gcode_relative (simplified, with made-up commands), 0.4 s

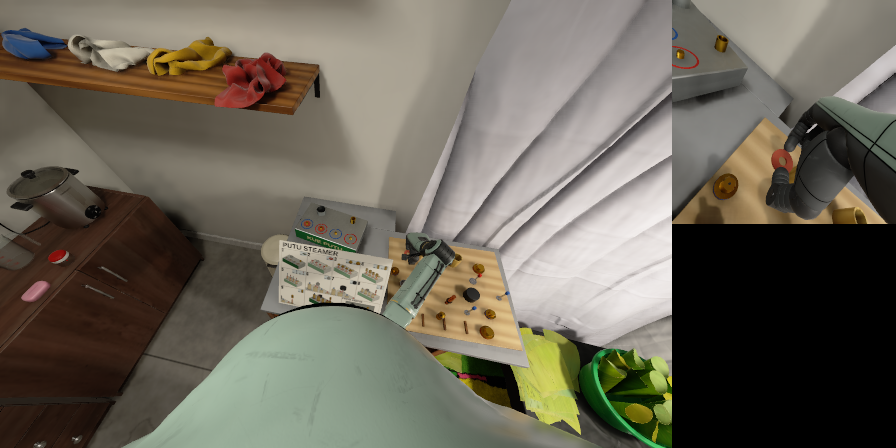R 566 -333 906, 1 -1 -100, 99 -11 1, 15, tips 22 32 129, 23 79 131, 8 53 78, -13 50 70. Base. Camera 103 30 1767, 60 -6 -80, -7 -100 2

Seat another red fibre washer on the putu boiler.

G91 G1 X37.1 Y67.2 Z27.2 A0.2 B0.1 C10.3 S0.0
